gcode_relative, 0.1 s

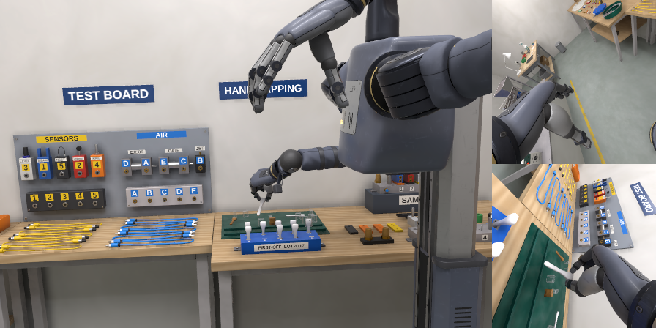R 283 -532 126, -10 -59 -80, 93 -34 14, 6, tips 15 31 125, 16 59 126, 6 45 63, -10 43 56, -22 42 51. L 291 365 485, 0 0 -100, -100 0 0, 96, tips 15 12 123, 21 -106 124, 4 -106 125, -13 -107 122, -28 -104 102. Base. Camera 393 986 505, -4 -99 -17, -100 4 -4

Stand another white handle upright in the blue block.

T1 G91 G1 X1.0 Y19.1 Z8.3 A-3.9 B1.2 C1.0 S0.0
